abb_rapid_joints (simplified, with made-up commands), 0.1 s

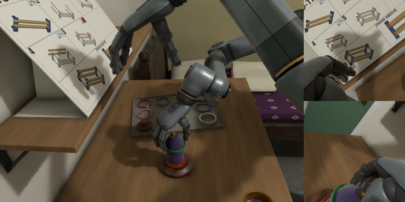R joints 66 22 -66 102 39 -76 57, 531 156 108, 0 0 -100, 84 54 0, 66, tips 16 3 124, 27 84 124, 6 87 125, -15 79 121. L joints 73 77 -27 109 82 -101 45, 557 265 432, 0 0 -100, -100 0 0, 96, tips 17 13 122, 29 -106 123, 6 -107 125, -18 -107 121. Torso joints 590. Camera 452 714 617, 20 -83 -53, -98 -16 -11
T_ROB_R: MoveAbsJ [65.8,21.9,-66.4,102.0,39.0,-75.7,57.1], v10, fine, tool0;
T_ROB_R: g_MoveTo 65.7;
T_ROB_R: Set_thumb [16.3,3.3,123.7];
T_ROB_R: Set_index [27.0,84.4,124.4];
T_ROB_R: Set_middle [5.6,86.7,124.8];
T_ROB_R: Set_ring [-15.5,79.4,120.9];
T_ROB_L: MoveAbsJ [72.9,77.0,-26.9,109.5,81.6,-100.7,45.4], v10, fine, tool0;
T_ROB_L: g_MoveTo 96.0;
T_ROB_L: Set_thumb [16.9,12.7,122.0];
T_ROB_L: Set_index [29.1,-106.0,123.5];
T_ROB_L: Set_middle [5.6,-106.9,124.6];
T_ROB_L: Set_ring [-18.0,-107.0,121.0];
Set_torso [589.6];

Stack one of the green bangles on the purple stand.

T_ROB_R: MoveAbsJ [64.0,21.6,-68.4,100.9,36.7,-73.4,57.6], v150, fine, tool0;
T_ROB_R: g_MoveTo 50.9;
T_ROB_R: Set_thumb [17.0,5.3,123.3];
T_ROB_R: Set_index [27.0,81.8,124.4];
T_ROB_R: Set_middle [5.6,86.5,124.8];
T_ROB_R: Set_ring [-15.7,79.2,120.9];
T_ROB_L: MoveAbsJ [72.8,77.0,-26.9,109.5,81.6,-100.6,45.5], v10, fine, tool0;
